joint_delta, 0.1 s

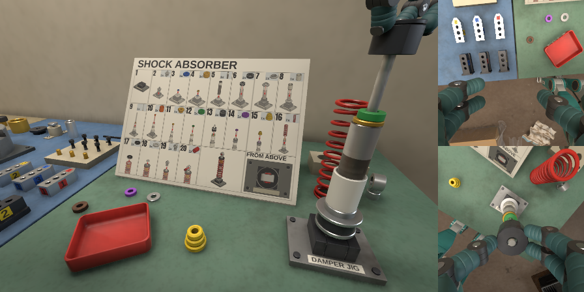R joints 111 44 -72 91 -76 96 -62, 461 -41 308, 3 0 -100, 70 -71 2, 29, tips 0 -23 145, 12 23 146, -12 23 147. L joints 69 119 -50 114 -65 90 -71, 316 464 308, 0 0 -100, 0 -100 0, 60, tips 0 39 145, 12 -38 146, -12 -38 146. Torso joints 472. Base. Head 22 25. Camera 194 34 277, 84 34 -42, 37 -93 0

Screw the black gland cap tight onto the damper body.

R499500500501499499500486t500515495i500487496m500486496 L500500500500500500500501t500500500i500500500m500500500 B500500500
